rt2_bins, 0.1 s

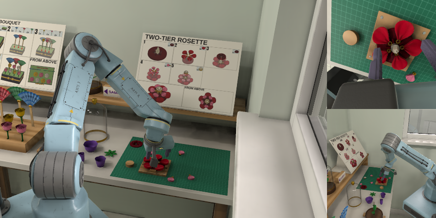R 476 131 54, 14 35 -93, 92 -39 -1, 63. Camera -261 -729 775, 61 67 -42, 75 -66 5

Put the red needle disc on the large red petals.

0 132 149 128 127 130 118 29
